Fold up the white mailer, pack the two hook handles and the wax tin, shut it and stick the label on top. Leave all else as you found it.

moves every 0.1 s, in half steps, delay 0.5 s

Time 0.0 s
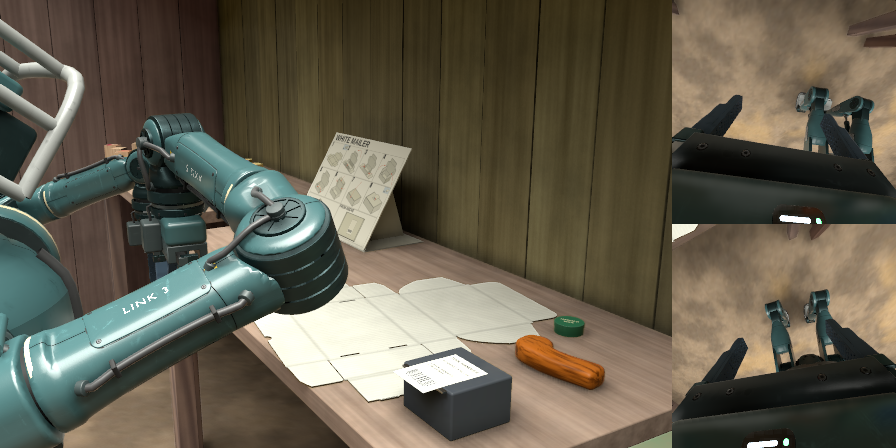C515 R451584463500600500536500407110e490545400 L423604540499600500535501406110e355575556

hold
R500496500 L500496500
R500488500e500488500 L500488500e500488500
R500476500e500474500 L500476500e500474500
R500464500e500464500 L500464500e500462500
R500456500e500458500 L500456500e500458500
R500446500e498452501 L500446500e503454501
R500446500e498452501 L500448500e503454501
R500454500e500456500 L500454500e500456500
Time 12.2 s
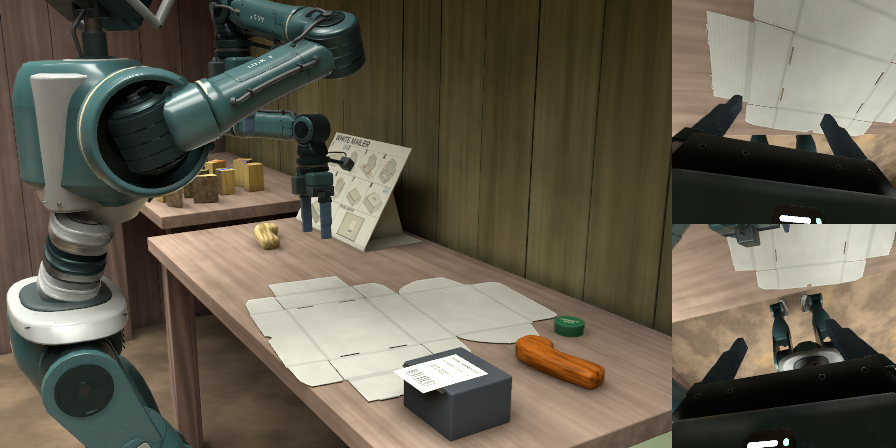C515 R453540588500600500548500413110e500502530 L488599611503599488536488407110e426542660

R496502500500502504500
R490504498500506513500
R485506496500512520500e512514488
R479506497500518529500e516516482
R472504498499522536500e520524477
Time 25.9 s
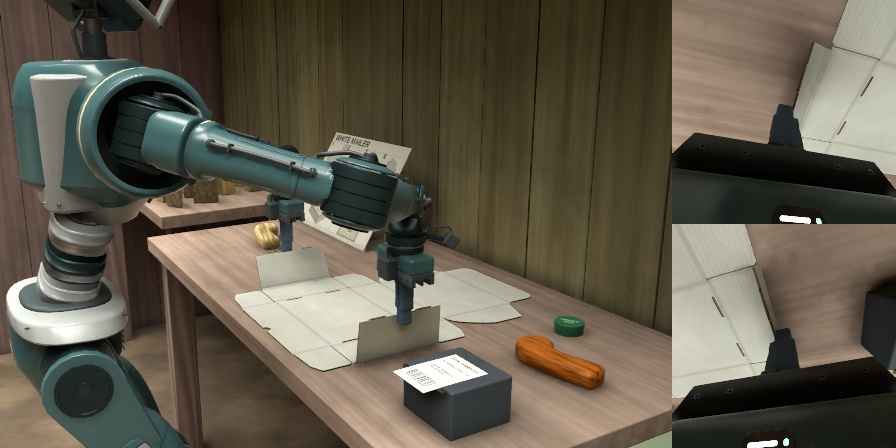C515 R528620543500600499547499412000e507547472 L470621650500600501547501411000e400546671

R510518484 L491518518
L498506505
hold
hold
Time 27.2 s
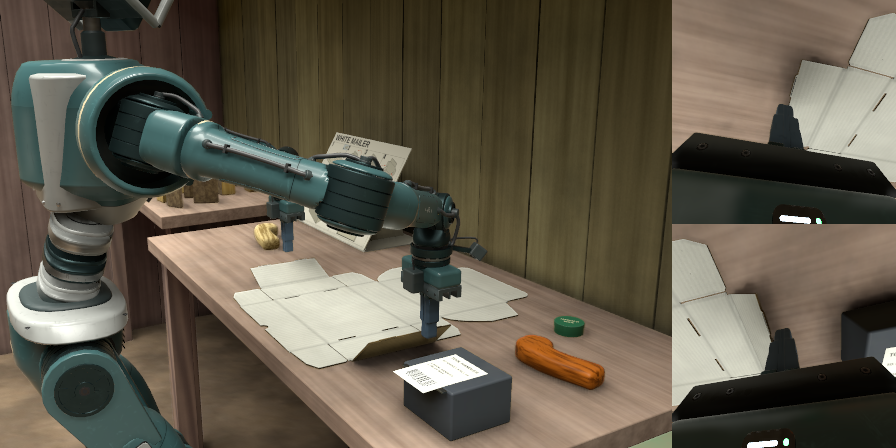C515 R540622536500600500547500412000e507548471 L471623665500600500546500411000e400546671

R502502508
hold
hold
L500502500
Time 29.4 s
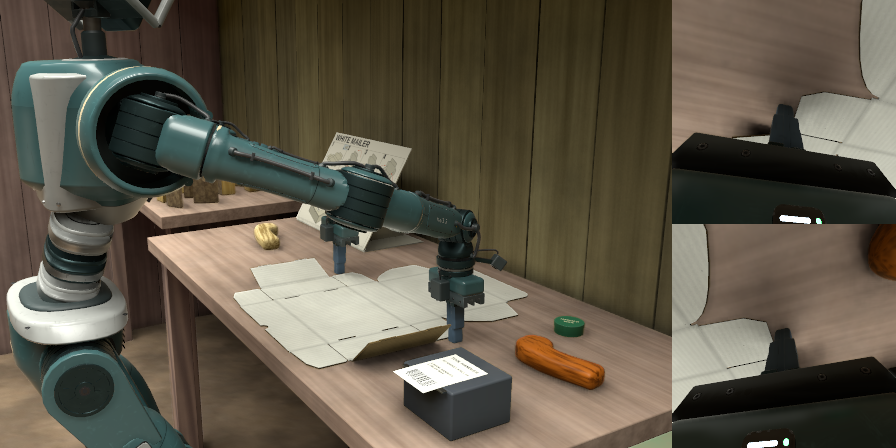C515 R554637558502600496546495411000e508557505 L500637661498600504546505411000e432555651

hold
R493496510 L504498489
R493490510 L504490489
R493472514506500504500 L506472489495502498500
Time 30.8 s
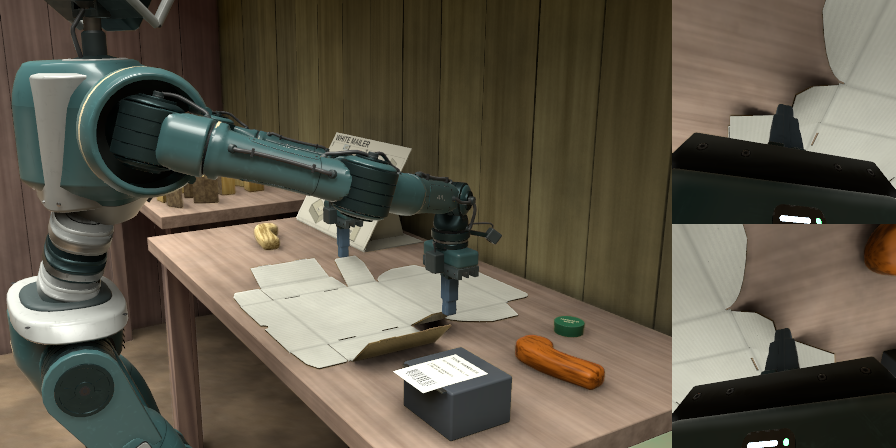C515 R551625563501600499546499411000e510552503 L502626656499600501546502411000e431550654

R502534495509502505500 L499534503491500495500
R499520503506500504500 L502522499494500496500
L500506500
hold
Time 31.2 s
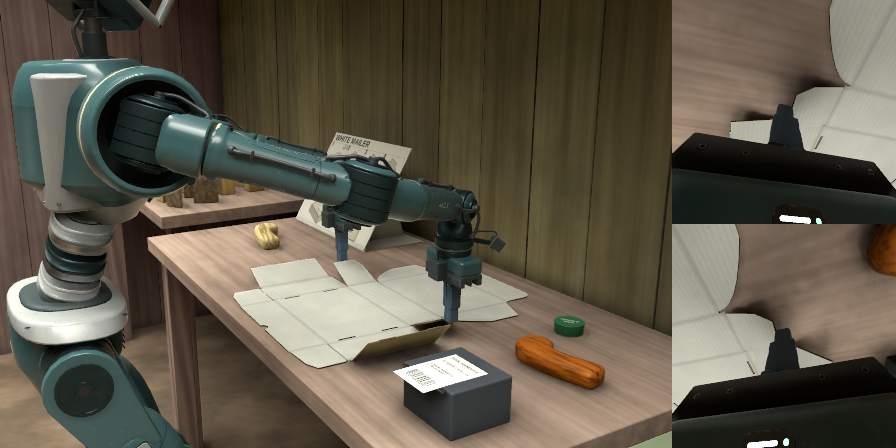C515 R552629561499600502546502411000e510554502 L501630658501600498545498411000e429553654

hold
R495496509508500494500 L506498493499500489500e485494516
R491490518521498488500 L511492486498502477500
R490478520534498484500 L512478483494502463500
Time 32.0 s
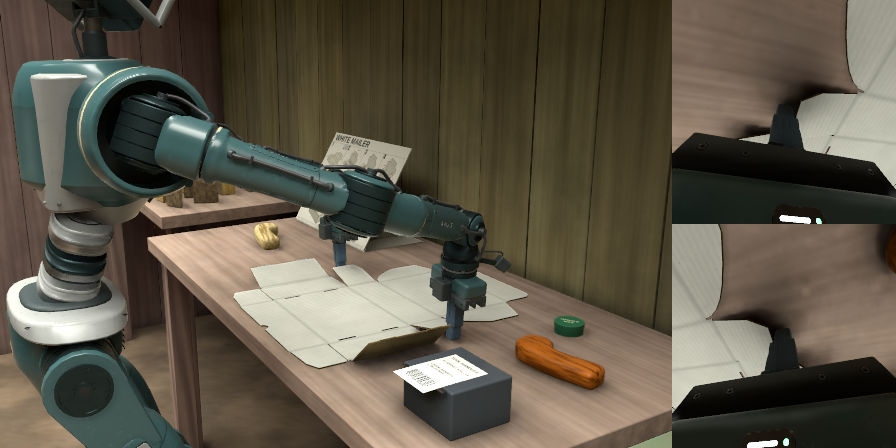C515 R553636561497599510546510412000e509557500 L501636659507599492545490411000e427557654

R474472557 L530470446
R470484558e506496532 L530482442
R469498557e507496539 L530498442e534496484
R471514556497502499500 L529514444504498503500
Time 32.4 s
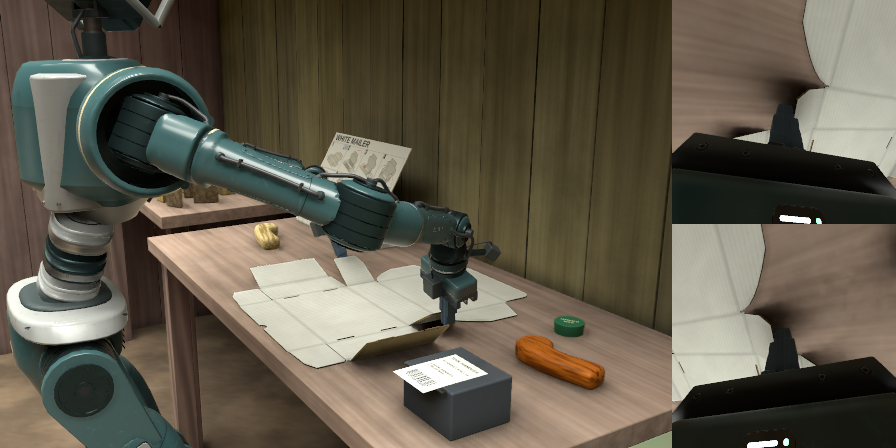C515 R550629566507592539550530419000e507558484 L504629655534592483537470412000e414557663

R473528550492504497500 L527526450507498506500
R478540541483506492500 L522538457515496508500
R484546532480506490500 L516542468520492510500
R490540520484504490500 L510536480517494508500
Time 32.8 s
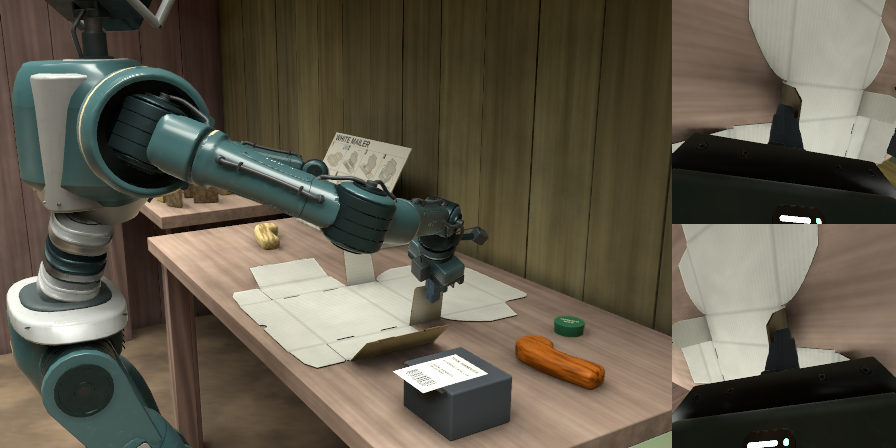C515 R544622578503587549552540425000e507558487 L510623643541587474531460414000e415558662

R493532510491502495500 L504526489509496505500
R497520504 L500520496504498503500
R498512501 L501518497
L501512497
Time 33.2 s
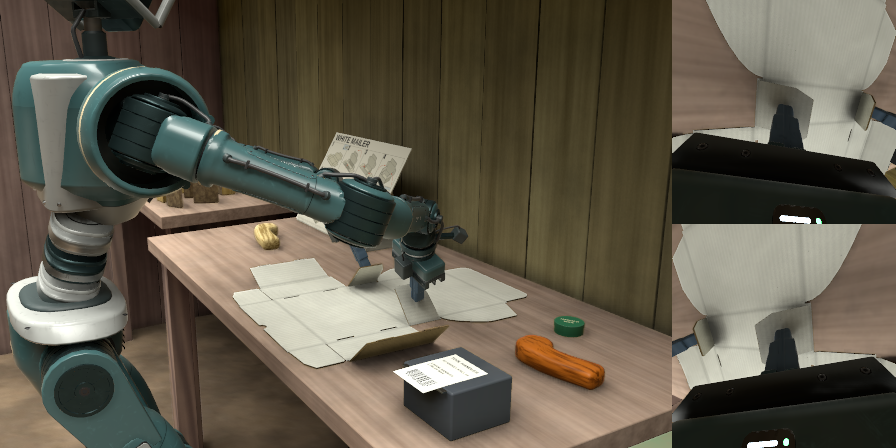C515 R539626588505589545551536422000e508559497 L515627633539589478533464413000e424558656

L499510498
R499510498498500501500
hold
R501504497 L498506501
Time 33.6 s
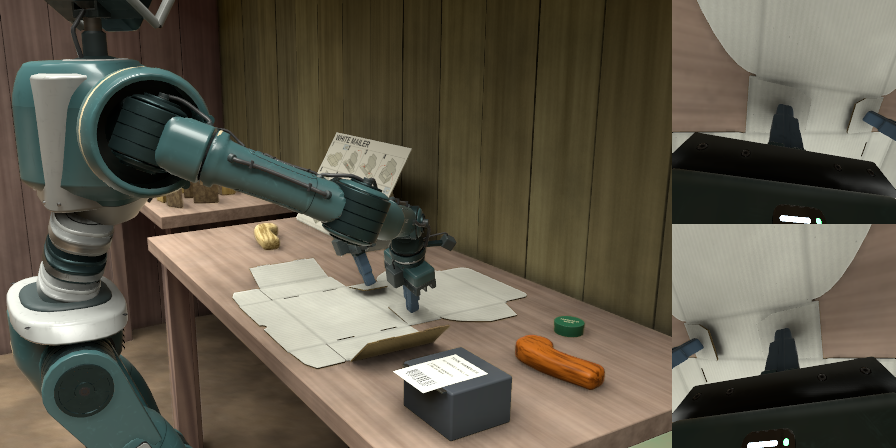C515 R537634592511593535551525418000e507561504 L517634629535593489538475411000e429559652

R506480489504500503500 L493482510496502500500
R511454477506498504500 L488456521492504497500
R520442462508498503500 L483442539e463470539
R524452451 L476450549496502497500e462472538
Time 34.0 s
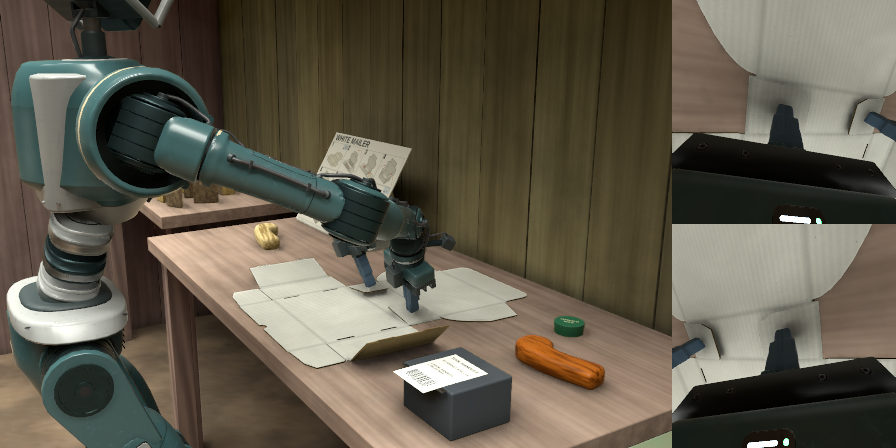C515 R537634592512593535551525418000e507561504 L517634629536593489538475411000e429560651

R530470446 L473470555e464480532
R527486450 L473488550
R519496465e501488473 L482494537
R510498480 L491496519
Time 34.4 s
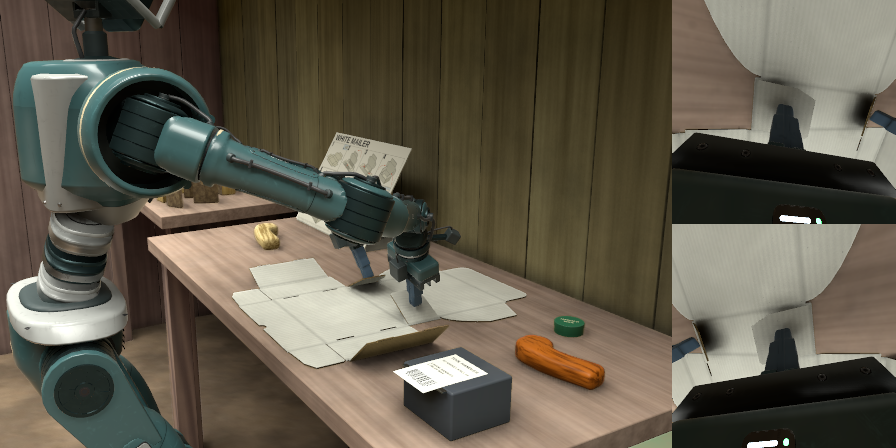C515 R538630590510592537551527418000e508560500 L516630631536592486536472411000e426558654

L497500508
hold
hold
hold
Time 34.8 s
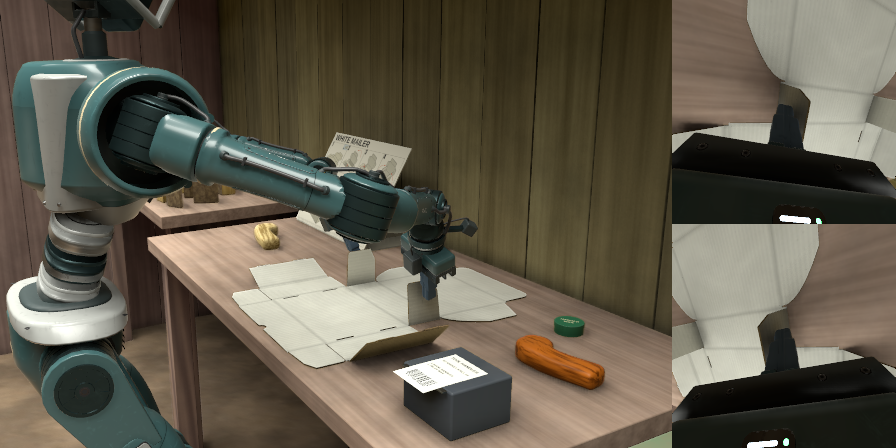C515 R544622578510592539551529419000e509556490 L510623643537592485535471411000e419554661

R451492470491484519500 L450492479497514521500
R406484447484466536511 L405484458495532540500
R407480471491454524500 L397486440499546536500
R427486514504446503521 L408498426508556521500e487486510
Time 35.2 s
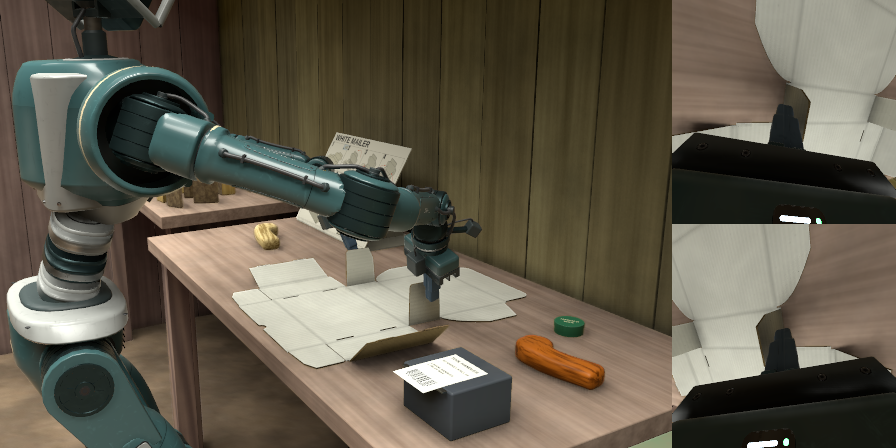C515 R545622576509592539551529419000e509555488 L510623644537592484535471411000e417554662

R442492541510442489500 L421508418512562507500e493488508
R450494550514440482515 L427510415512564501500
R454494553516440482500e504502531 L429510414513564499500
R455494554516442482515 L431510415513564499500
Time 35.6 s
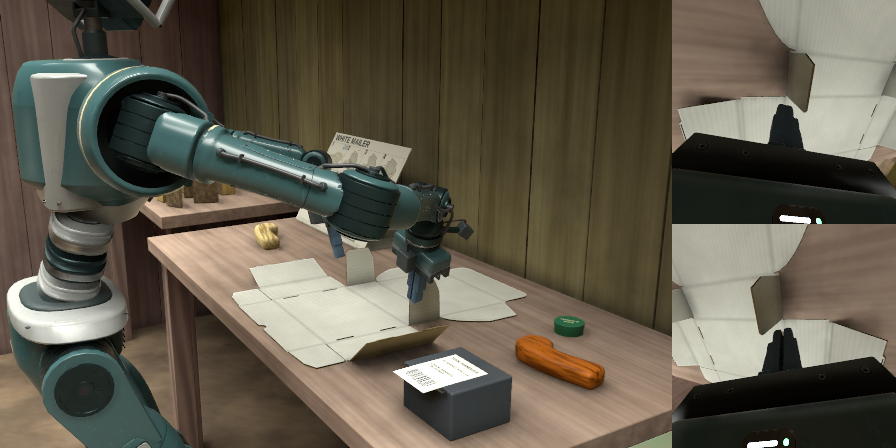C515 R536620571494594534556532423002e509554485 L500621640522595480530474408000e416552664

R455498554517440481500 L431510413513564499500
R458504553519442480512 L431510413513564499500
R471520551521444479500 L433510414512564497500
R482534551521444479508 L434512416513564499500e543506473
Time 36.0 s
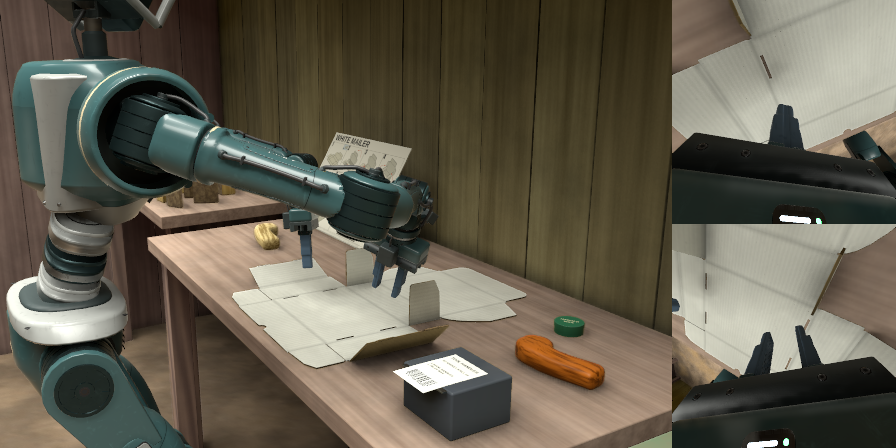C515 R521618579483592535586530460034e509555487 L480622621504598482484483403000e414550665

R485542549521446479500 L438512419513560499500
R485536544520452482500 L443508425510554498500
R490524527514468487500 L461504450506536499500
R497510512507486492500 L484502479503516501500
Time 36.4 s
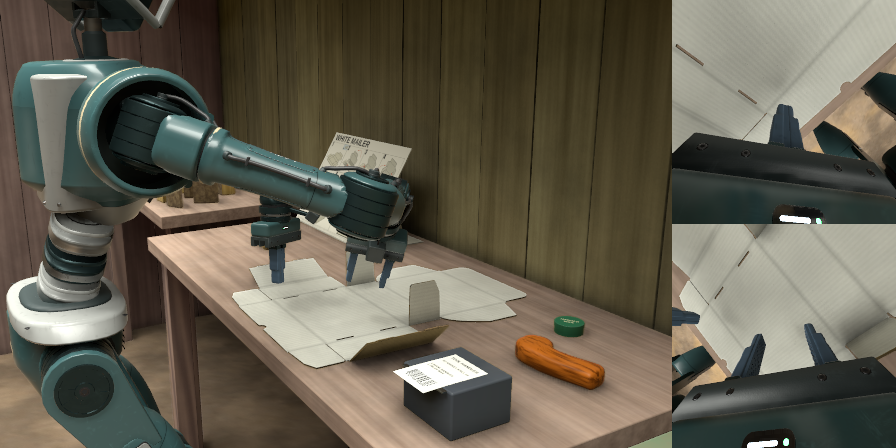C515 R512618590481590539598519504055e509557495 L465624603500600491440493420000e417551663

L496502495
R500502500500498500500 L499502498500502500500
L500500500
hold
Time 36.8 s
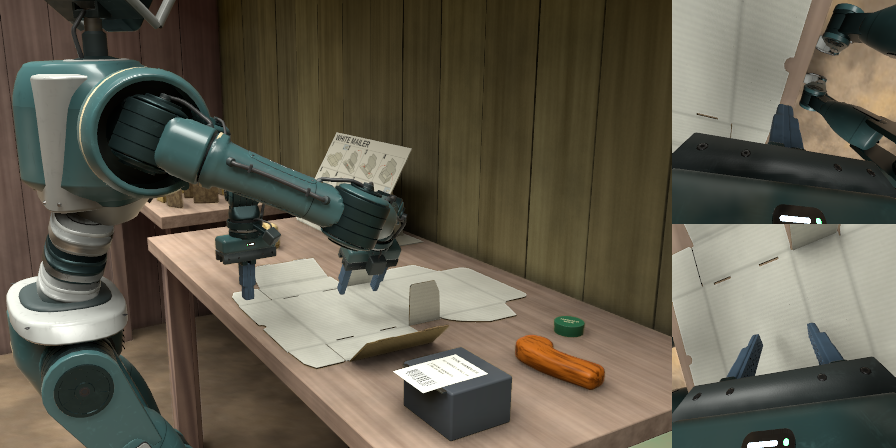C515 R509626600477587544591503542063e506563503 L453625587500600499413499452000e426553657

R500502500 L500506500
R499522498 L501534497497498504500
R499542498e492512506 L502560495495498509500
R499542498 L501552497
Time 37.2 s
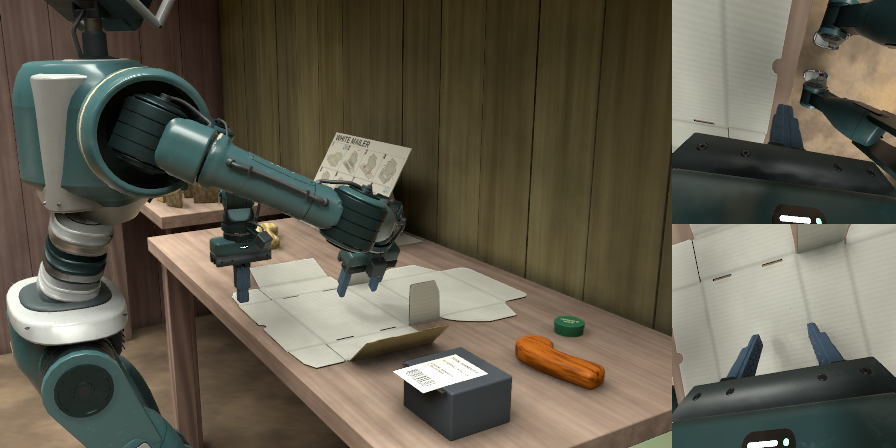C515 R509627601477587544589500546063e506564504 L451626585500600500410500456000e428554655

R500530500 L500530500
R500526500 L500516500
R500522500 L500512500
R500524496
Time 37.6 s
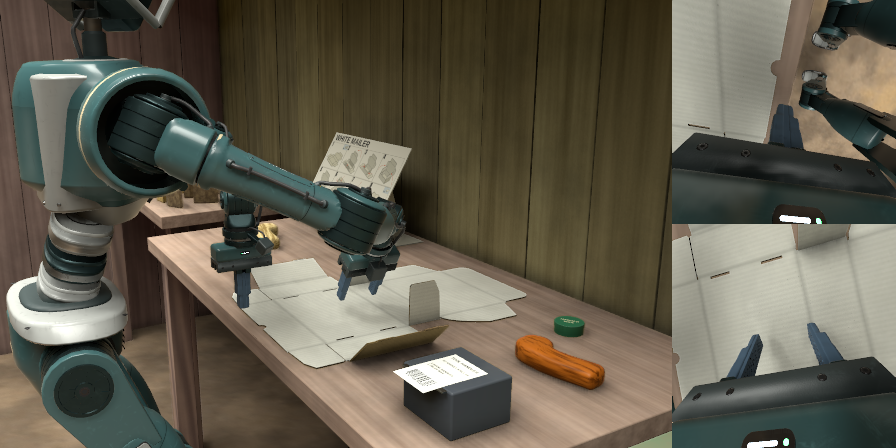C515 R509628601477587544589500546063e505564504 L451629585499600499411499455000e428555654

L500508500
hold
hold
L505504502
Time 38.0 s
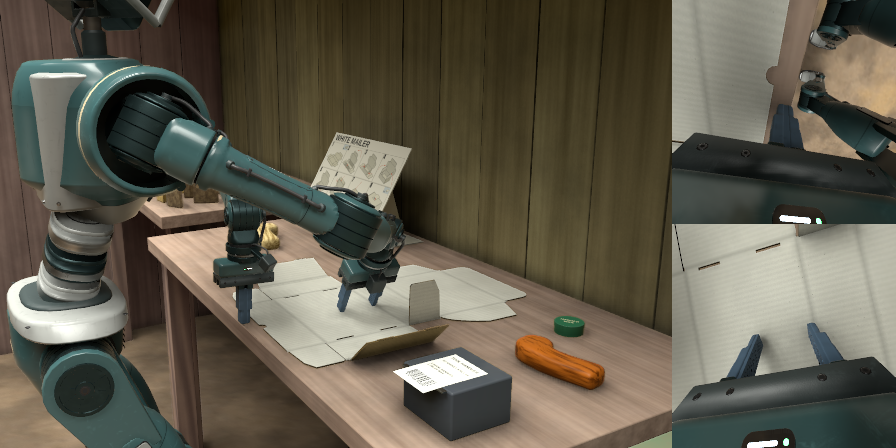C515 R509635601477586545589500546063e504567506 L451637585496600498411496455000e428559652

L511500506
L518500509
L518500509
L514500507500498500500
hold
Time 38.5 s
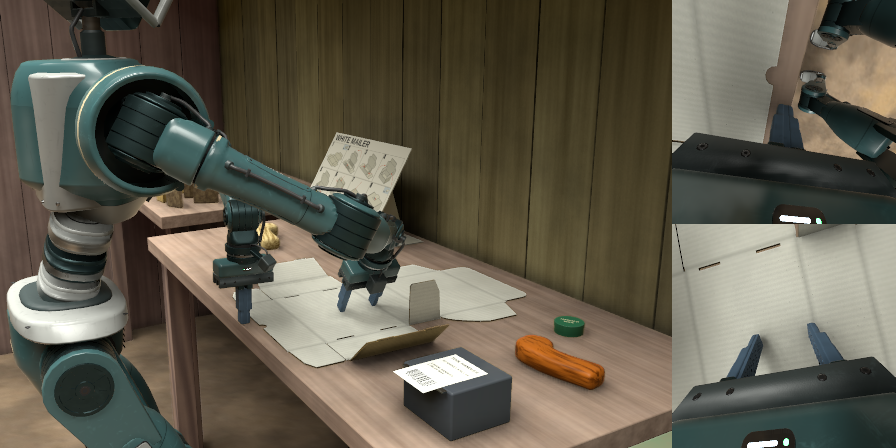C515 R509635601477586546589500546063e503567506 L451637585496600498411496455000e428560652

R497524495
hold
L504500503
L506500504
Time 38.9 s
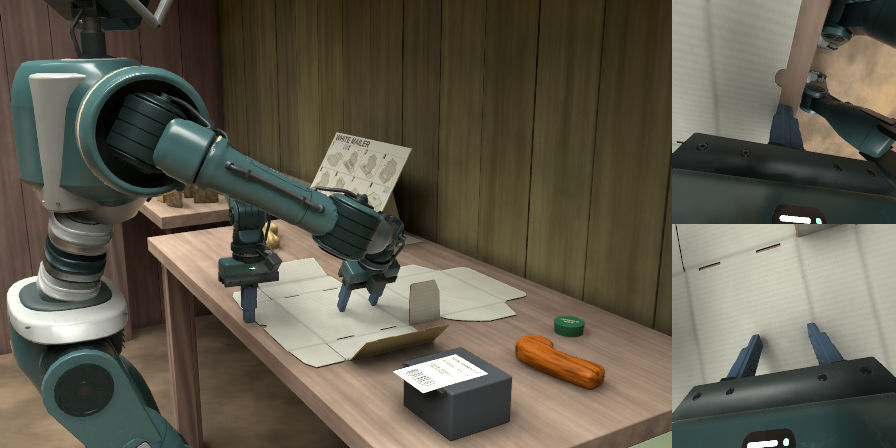C515 R509635601477586546589500546063e504567506 L454637586496600498411496455000e428559652

L511500506
hold
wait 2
L509496505
L511490504
